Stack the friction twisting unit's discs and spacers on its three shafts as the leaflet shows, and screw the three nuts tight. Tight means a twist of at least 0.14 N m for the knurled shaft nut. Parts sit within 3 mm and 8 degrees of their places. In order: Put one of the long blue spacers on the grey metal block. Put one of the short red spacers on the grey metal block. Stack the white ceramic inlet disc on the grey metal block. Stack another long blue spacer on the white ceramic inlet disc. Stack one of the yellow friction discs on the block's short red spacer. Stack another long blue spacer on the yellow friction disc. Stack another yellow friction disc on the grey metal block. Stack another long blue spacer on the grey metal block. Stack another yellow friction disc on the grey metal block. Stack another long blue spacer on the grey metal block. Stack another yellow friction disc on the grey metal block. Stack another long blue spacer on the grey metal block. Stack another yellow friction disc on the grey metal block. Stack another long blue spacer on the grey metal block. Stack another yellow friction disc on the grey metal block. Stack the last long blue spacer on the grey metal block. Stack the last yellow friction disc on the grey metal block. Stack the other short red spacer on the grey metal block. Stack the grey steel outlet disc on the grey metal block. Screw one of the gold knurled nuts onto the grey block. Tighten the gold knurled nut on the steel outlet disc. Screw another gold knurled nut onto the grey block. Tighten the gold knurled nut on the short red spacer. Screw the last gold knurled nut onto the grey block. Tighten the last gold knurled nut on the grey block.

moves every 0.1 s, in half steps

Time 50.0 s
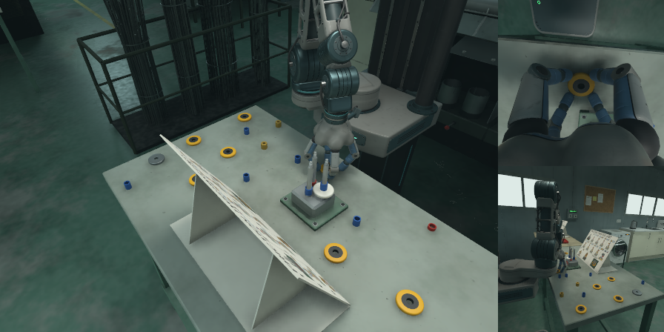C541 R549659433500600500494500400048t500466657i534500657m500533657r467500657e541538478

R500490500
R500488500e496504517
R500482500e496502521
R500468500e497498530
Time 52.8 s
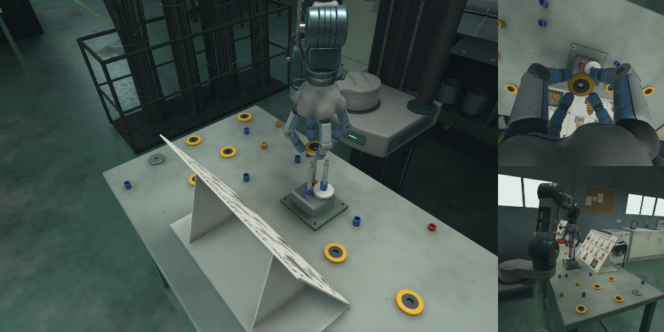C541 R532617405500600500512500401048t500466657i534500657m500533657r467500657e538539476

R500516500
R500522500
R500520502
R500520500
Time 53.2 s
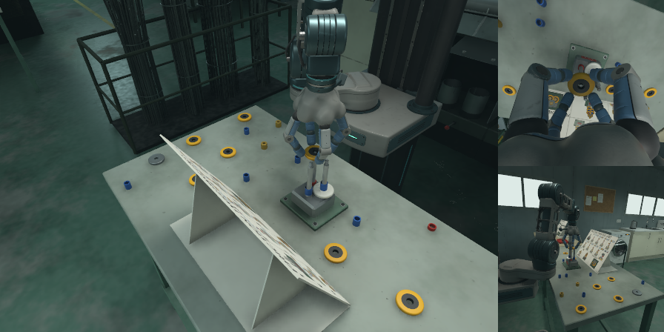C541 R532621405500600500512500401048t500466657i534500657m500533657r467500657e538539475

R500524500
R500536500
R500548502
R498560502
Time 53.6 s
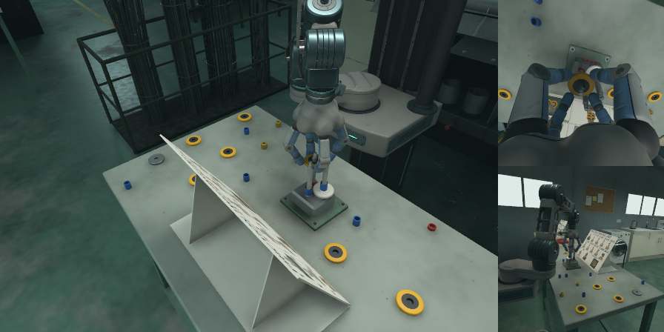C541 R533628405500600500512500401048t500466657i534500657m500533657r467500657e538540473

R498564500
R500558500
R500546500
R500524500
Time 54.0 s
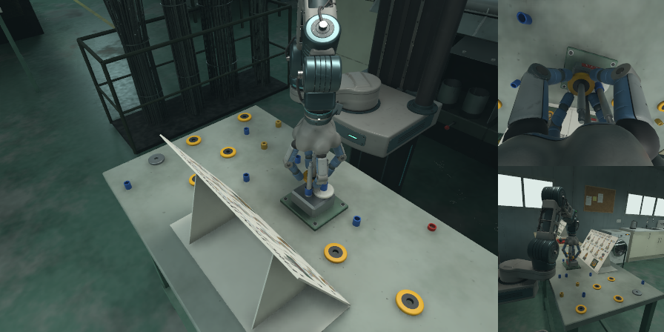C541 R532640405500600500512500401048t500466657i534500657m500533657r467500657e537542468

hold
hold
Rt500501500i497499499m500498499r503499499
R500498500i499500500m500499500r501500500
R500496500t500499500i501500500m500501500r499500500
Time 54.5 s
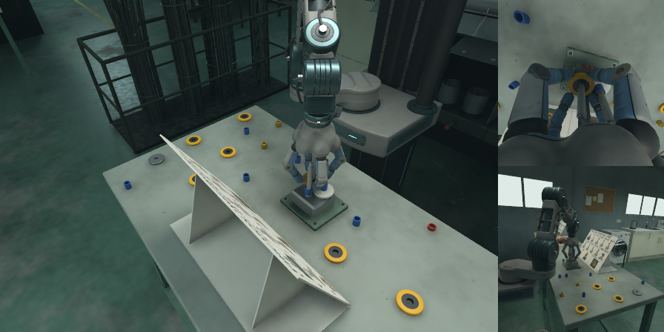C541 R532641405500600500512500401048t500466657i534500657m500534657r467500657e537542468

R500488500t500497500i503500500m500503500r497500500
R500464500t500498500
R500436500r497500500
R500412500t500499500
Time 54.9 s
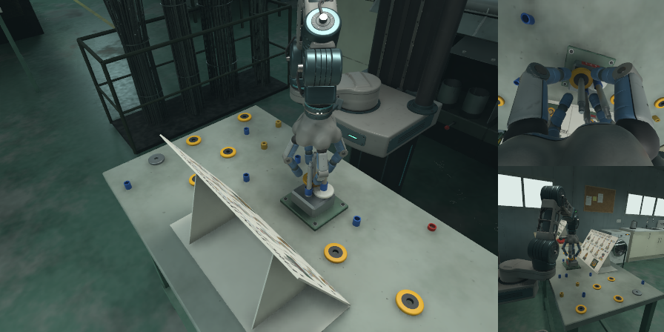C541 R532634405500600500512500401053t500464657i537500657m500536657r464500657e537541471

R498398502m500501500
R489394505
R475398509500502500500
R447412516500504500500
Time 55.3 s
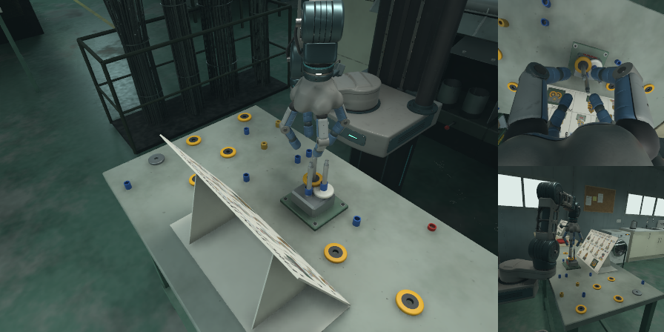C541 R530612406500600499512499401055t500463657i537500657m500537657r463500658e538539478

R424430525502506500500
R407448529502506500500
R398466528502506500500
R392480526502506500500
